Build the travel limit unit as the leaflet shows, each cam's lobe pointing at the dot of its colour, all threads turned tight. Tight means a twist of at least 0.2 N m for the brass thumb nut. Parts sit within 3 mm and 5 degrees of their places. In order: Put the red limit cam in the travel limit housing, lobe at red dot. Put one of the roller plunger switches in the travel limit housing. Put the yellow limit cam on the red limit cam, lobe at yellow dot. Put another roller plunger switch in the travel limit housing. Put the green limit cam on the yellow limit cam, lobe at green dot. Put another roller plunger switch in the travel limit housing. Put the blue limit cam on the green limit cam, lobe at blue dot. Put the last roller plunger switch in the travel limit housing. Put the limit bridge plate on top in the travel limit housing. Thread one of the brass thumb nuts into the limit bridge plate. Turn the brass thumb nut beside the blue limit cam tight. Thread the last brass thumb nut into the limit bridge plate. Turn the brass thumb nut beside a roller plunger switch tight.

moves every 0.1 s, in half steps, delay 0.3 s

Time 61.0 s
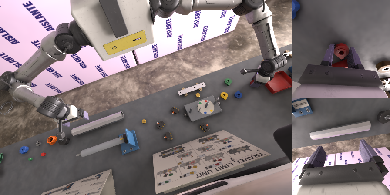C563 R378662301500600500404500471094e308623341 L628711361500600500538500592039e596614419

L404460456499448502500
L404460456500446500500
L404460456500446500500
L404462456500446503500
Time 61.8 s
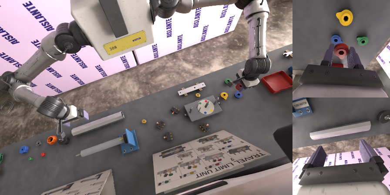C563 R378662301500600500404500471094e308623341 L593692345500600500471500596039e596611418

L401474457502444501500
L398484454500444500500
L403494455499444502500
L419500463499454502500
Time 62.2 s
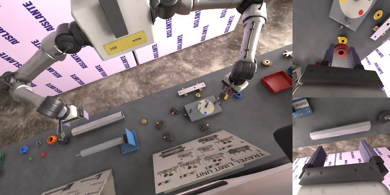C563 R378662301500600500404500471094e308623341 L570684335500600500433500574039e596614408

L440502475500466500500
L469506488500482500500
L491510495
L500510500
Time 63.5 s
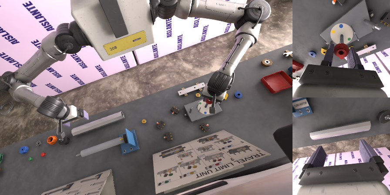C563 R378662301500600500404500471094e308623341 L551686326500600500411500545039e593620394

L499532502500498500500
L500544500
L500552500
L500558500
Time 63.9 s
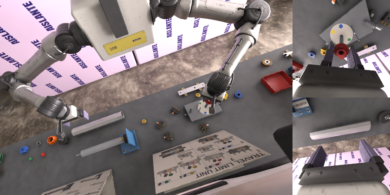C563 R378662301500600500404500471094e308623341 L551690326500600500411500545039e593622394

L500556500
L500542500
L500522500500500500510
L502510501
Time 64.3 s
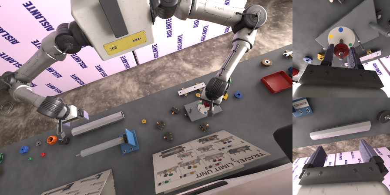C563 R378662301500600500404500471094e308623341 L551700326500600500411500545039e591627392

L500504500
hold
L500500500
hold
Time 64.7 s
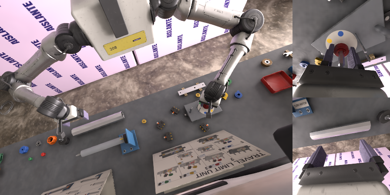C563 R378662301500600500404500471094e308623341 L551705326500600500411500545049e590629392

hold
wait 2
L500480500
L500456497500502500500
L498432486500506500500
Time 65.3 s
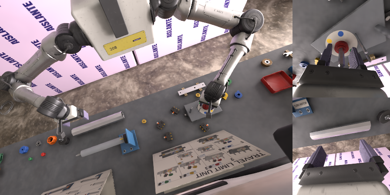C563 R378662301500600500404500471094e308623341 L551705326500600500411500545049e590629392

L497422472500514500510
L493432448500524500500
L490458430500534500500e486490440
L487502423500536500500e477506430
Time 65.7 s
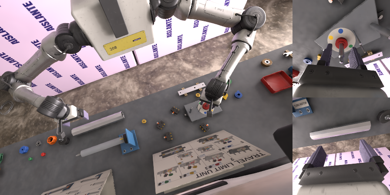C563 R378663301500600500404500471094e308623341 L551692324500600500413500549049e592624391

L486540427500534500500
L487566436500532500500
L491574441500528500500
L494566454498522499500
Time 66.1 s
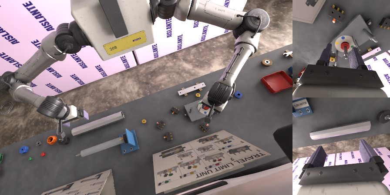C563 R378662301500600500404500471094e308623341 L549690309500600500428500569059e587625378

L495550468498516499500
L498530483498510499500
L499516492
hold
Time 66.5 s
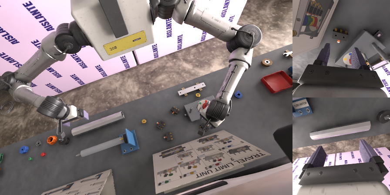C563 R378662301500600500404500471094e308623341 L547703298500600500440500580059e581632369

L498502499500500500500
L500500500
hold
hold
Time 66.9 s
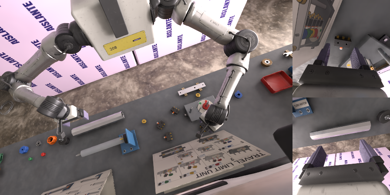C563 R378662301500600500404500471094e308623341 L547706297500600499442501581059e580633368

L499508502
L497520500500502500500
L496530502
L497532500500502500460
L497526500500500500460
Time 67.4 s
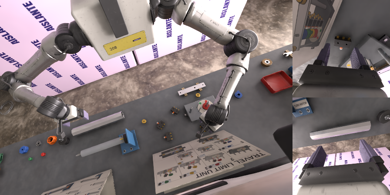C563 R378662301500600500404500471094e308623341 L547707297500600500442500582059e579634368

L500516500500500500460
hold
L500500500500500500460
L500500500500500500490
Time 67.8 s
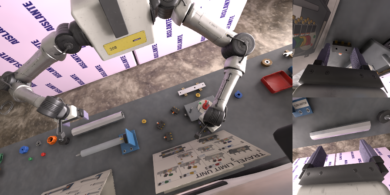C563 R378662301500600500404500471094e308623341 L546713298500600500443500582050e578637367

L500500500500500500490
L500500500500500500490
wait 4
L500478500
L499454502
L497430513500506500500e524462512
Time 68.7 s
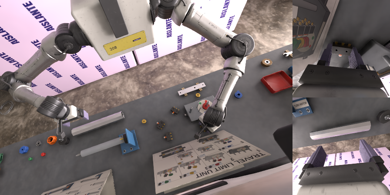C563 R378662301500600500404500471094e308623341 L546713298500600500443500582048e578637367

L495422532500512500500e533456526
L492420555500518500500e537456540
L486426571502524501500
L484434580502526501500
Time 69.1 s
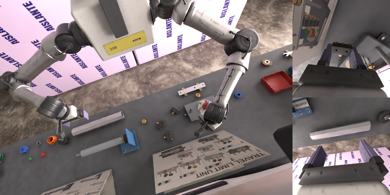C563 R378662301500600500404500471094e308623341 L546700301500600499446501584048e582630370

L484444580502526501500
L485464570502524501500
L487486554502520501500
L493510531
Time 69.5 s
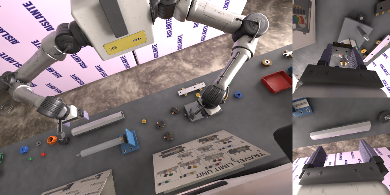C563 R378662301500600500404500471094e308623341 L543686316500600499462501593048e589622381

L498522512
L499522502
L498516499
L501510498
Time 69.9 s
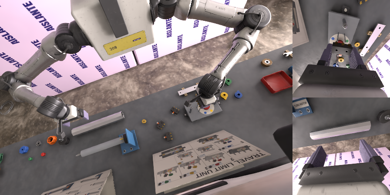C563 R378662301500600500404500471094e308623341 L541686324499600500470500596048e591622386

L501506498
L500502500
hold
hold
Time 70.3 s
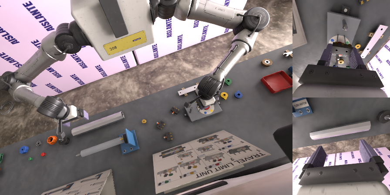C563 R378662301500600500404500471094e308623341 L541688323499600500470500595048e591623386

hold
L500500500500502500500
L498502499
L500506497
L500508497
L500510500
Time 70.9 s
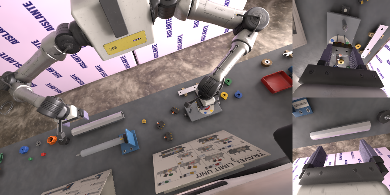C563 R378662301500600500404500471094e308623341 L541689323499600500471500596048e591623386

L500510500
L500508500
L500508500
hold
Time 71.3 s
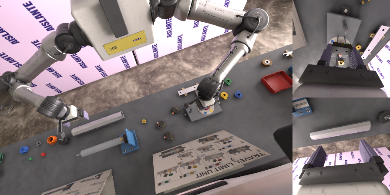C563 R378662301500600500404500471094e308623341 L541691323499600500471500596048e590624385

hold
hold
L500510500
L500524500
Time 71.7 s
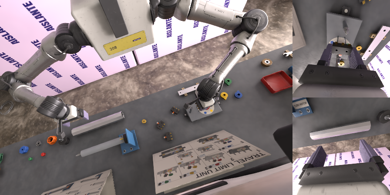C563 R378662301500600500404500471094e308623341 L541692323499600500471500596048e590625385

L499542502
L499552502
L500554500e492518491
L500548500
L500532500
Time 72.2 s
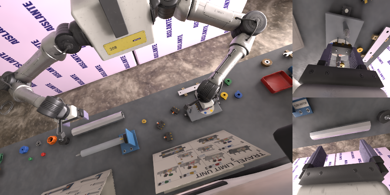C563 R378662301500600500404500471094e308623341 L541699323500600500471500596048e589628385

L499518502500502500510
L500508500500502500509
L500504500500500500500
hold
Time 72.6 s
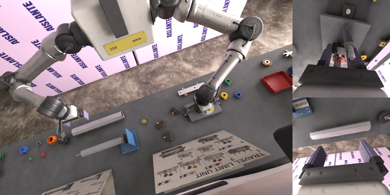C563 R378662301500600500404500471094e308623341 L541707323500600500472500596048e588631383

hold
hold
hold
hold
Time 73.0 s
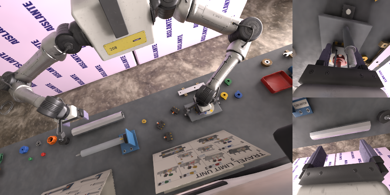C563 R378662301500600500404500471094e308623341 L541707323500600500472500596057e587631383

L503480503500496500500
L509460505500490500500
L527442514500472500500
L545430524500452500500
L556428532501440498500
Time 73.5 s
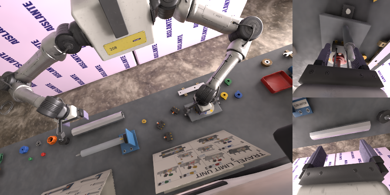C563 R378662301500600500404500471094e308623341 L541703324500600500469500595057e589629385

L559430532500436500500
L559432532500434500500
L559442532500434500500
L559480535502434501500
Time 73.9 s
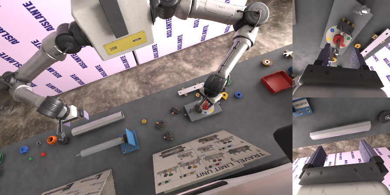C563 R378662301500600500404500471094e308623341 L554687330500600499429501571057e594620397

L558520534502436501500
L556554532500436500500
R500500500 L557570531500436500500
L559578532500438500500e499502520
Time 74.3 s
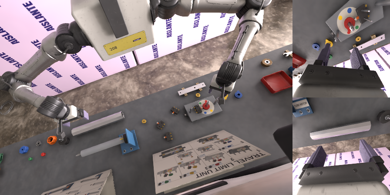C563 R378663301500600500404500471094e308623341 L566685337500600500405500530057e596615409

L555574531501440498500
L545558524498450499500
L532544518500464500500
L520526511500480500500
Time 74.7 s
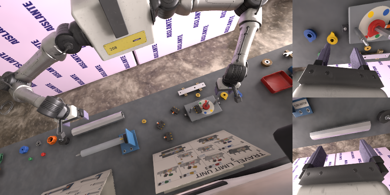C563 R379663301500600500404500471094e308623341 L578700344500600500401500485057e596616413

L509512505500490500500
L503504503
hold
hold
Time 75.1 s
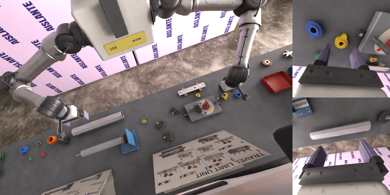C563 R378663301500600500404500471094e308623341 L581705346500600500404500471057e595617414

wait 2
L499510502
L497522500
L497534500
L497538500500500500460
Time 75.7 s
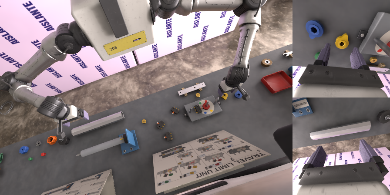C563 R378663301500600500404500471094e308623341 L581706346500600500404500471057e595617414

L499530502500500500460
L500518500500500500460
hold
L500502500500500500460
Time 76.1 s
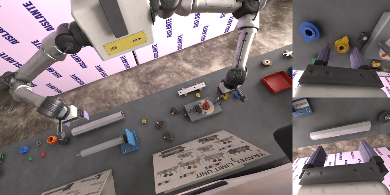C563 R378663301500600500404500471094e308623341 L581713346500600500404500472057e595620412

L500500500500500500460
hold
hold
hold
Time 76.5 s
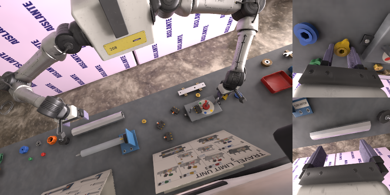C563 R378663301500600500404500471094e308623341 L581714346500600500404500472039e595621412

hold
L498478499500498500500
L494452498500496500500
L485422490498490499500
L476406486500482500500
L468400479500476500500
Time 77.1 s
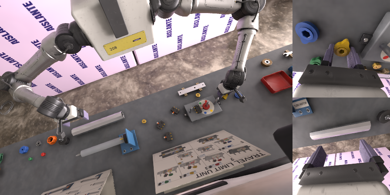C563 R378663301500600500404500471094e308623341 L580707346500600500405500469039e595619413

L460406476500472500500
L442432466502460501500
L427464457502448501500e499514448
L412486447500440500500
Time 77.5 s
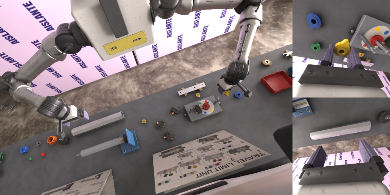C563 R378663301500600500404500471094e308623341 L574689342501600499411500455039e596613415

L407496446500438500500
L421500454500446500500
L444502468500460500500
L473506483499480502500
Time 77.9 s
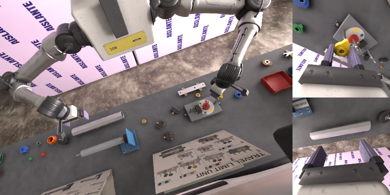C563 R378663301500600500404500471094e308623341 L557684332501600500436501423039e595619402

L492510494499494502500
L500510500
L500508500
L500504500
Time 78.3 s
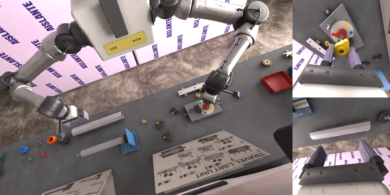C563 R379663301500600500404500471094e308623341 L549686327500600500451500413039e593623395

hold
hold
L500504500500498500500
L500510500
L500520500
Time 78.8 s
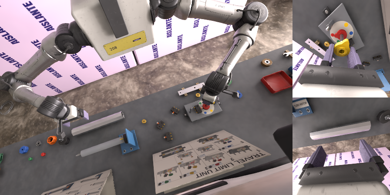C563 R378663301500600500404500471094e308623341 L549687327500600500451500413039e593623395

L500530500
L500540500
L500548500
L500554500
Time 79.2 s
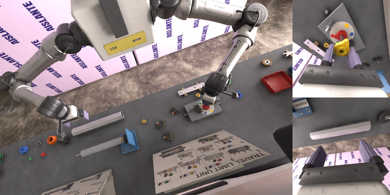C563 R378663301500600500404500471094e308623341 L549692327500600500452500412039e592625394

L500554503
L500538500e493512492
L500522500501500498510e498502493
L502510501501500498509
